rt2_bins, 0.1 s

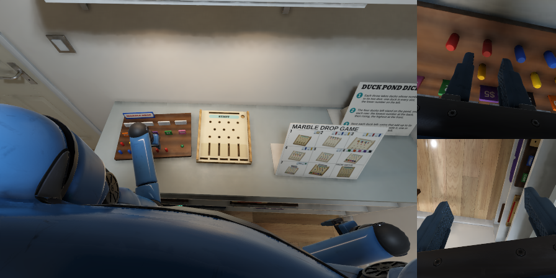R 235 -438 127, 0 0 -100, 82 58 0, 94. L 404 414 79, 19 7 -98, -35 94 0, 34. Base. Camera 94 20 876, 48 15 -87, 30 -95 0

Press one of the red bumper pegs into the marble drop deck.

0 128 128 128 128 128 128 0 128 129 123 128 128 128 163 128 128 128
